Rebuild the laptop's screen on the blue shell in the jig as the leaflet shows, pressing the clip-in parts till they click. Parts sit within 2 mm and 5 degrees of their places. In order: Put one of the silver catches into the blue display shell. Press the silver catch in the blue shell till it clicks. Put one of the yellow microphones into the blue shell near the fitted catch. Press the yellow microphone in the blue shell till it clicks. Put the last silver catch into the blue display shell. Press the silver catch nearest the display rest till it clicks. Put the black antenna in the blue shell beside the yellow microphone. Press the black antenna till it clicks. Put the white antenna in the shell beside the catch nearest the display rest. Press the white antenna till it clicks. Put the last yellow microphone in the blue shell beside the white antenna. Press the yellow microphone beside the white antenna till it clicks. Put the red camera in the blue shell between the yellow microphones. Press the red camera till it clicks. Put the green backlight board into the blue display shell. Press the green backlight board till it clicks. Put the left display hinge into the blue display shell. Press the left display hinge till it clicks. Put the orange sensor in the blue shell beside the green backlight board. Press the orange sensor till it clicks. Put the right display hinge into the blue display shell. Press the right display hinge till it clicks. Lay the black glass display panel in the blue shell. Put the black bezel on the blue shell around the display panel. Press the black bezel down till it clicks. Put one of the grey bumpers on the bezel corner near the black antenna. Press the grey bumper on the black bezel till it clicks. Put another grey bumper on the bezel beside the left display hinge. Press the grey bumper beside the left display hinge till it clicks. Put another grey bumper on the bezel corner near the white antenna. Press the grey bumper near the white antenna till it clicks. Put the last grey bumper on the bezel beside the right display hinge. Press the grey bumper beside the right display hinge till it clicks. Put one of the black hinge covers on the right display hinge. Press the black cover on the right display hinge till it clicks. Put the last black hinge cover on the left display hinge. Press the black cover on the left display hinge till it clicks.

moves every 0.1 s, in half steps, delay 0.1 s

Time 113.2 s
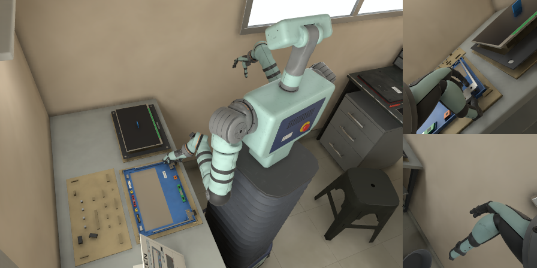C547 R574735588500600500441500581080t513490603i518589604m503590605e631735530 L491791469488599509594509532021t513484590i514438592m505462552e538743400

Le490500498
L501498498
hold
hold
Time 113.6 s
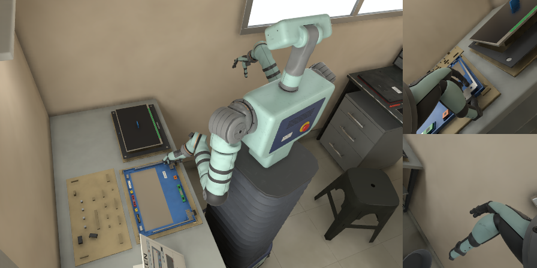C547 R574735588500600500441500581080t513490603i518589604m503590605e631735530 L491792469490599509595507531021t513484590i514438592m505462552e536743400

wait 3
L501498498502498501500
hold
L501502498502498501500
L501506498t500497500i501506498
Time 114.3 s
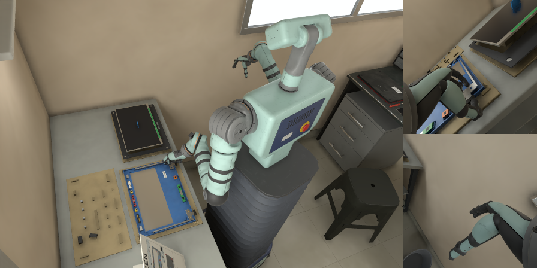C547 R574735588500600500441500581080t513490603i518589604m503590605e631735530 L491792469489599509594507532021t513484590i514438592m505462552e536743400

L501506498t500499500i500502499
Lt500501500i500499500
Lt500501500i500499500
Lt500502500i500498500
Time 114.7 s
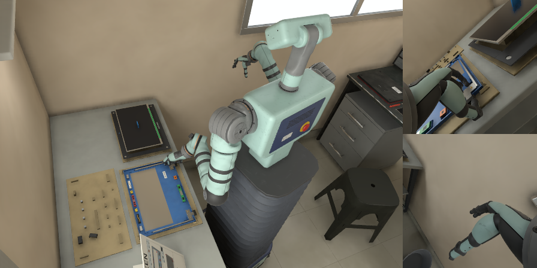C547 R574735588500600500441500581080t513490603i518589604m503590605e631735530 L491793469489599510594507533022t514484591i514437592m505462552e536743400

Lt499503500i499497500
Lt498504500i499496500
Lt500502500m500501503
hold
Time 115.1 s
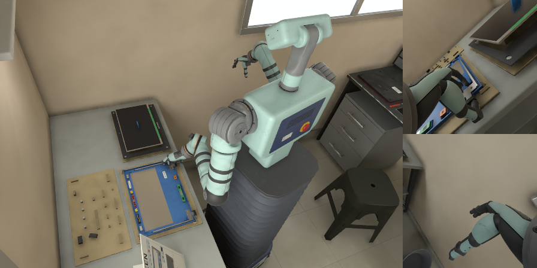C547 R574735588500600500441500581080t513490603i518589604m503590605e631735530 L491793469489599510594507533027t512488591i513434592m505462552e536743400

L502490496i500498500
L504484495
L509486495496498494500i500500499m500500503
L513494495490496489500m500500505e503502512
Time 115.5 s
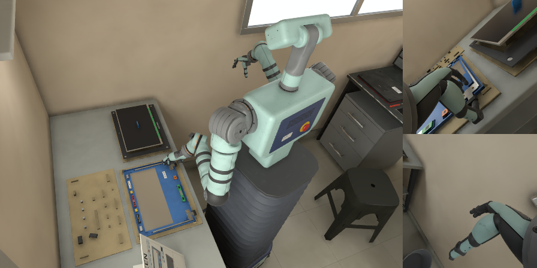C547 R574735588500600500441500581080t513490603i518589604m503590605e631735530 L492792469489599510594507533028t513488591i513432592m505463555e536743399

L518498495487496486500m500500505e497502516
L517502492488496486500m500500504e504504515
L511506494492498492500
L503510497
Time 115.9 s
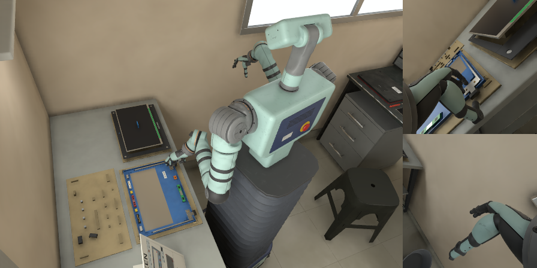C547 R574735588500600500441500581080t513490603i518589604m503590605e631735530 L496792467499600501593501535028t513488591i513433591m505463561e538744403

L500514500m500500501
L501516498
L501518498i500500502
L500520500
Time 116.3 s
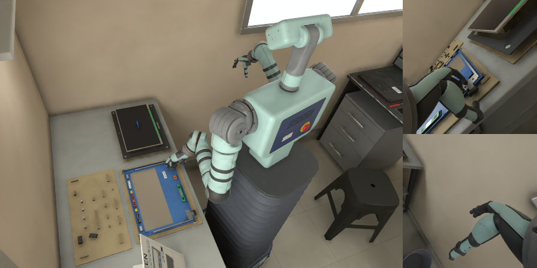C547 R574735588500600500441500581080t513490603i518589604m503590605e631735530 L496794467498600500593502536027t513488591i513433588m505463562e537744403

L502518501i499499505
Li499498506
L502516501i499498507
hold
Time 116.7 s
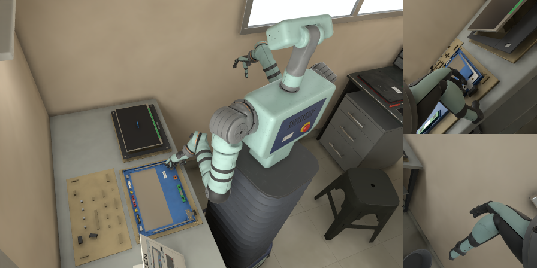C547 R575735588500600500441500581080t513490603i518589604m503590605e631735530 L495794467497600500593503536027t513488591i514434588m505463562e537744403

L502514501i499497508
L502502501
L502484501i499496507
L501454498e513498501
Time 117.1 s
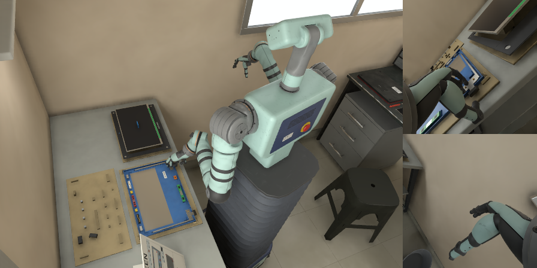C547 R574735588500600500441500581080t513490603i518589604m503590605e631735530 L496792467498600500594502535028t513488591i513432595m505463562e539744403

L496426500t500497500i499498499e515500506
L483424514501506498500i500501496
L473440527500512500500i500502496
L469462530500522500500i501503498
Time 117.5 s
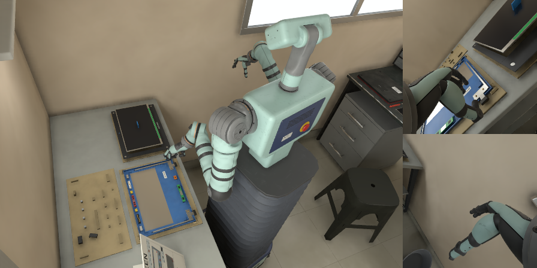C547 R574735588500600500441500581080t513490603i518589604m503590605e631735530 L492778470499600500595500531026t513486591i513431592m505463562e539745407

L471484527500532500500i500503499e433496493
L468492528500534500500t500501500i500501500e419492485
L465494531500534500500t500498499i500503499m500500499
L463496536500536500500t500501500i500501500m499500500
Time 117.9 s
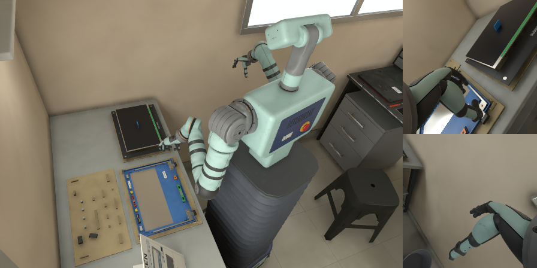C547 R574735588500600500441500581080t513490603i518589604m503590605e631735530 L486776476499600500599501510025t513486591i513434592m505463562e528744406

L459496539502536501500t500498499i500504499m500500499
L459496539502536501500t500501500i500501500m500500501e419474500
L459498539500536500500t500498500i500503500m500500499e420470503
L459498539501536498500t500501501i500499501m500500501e425468507
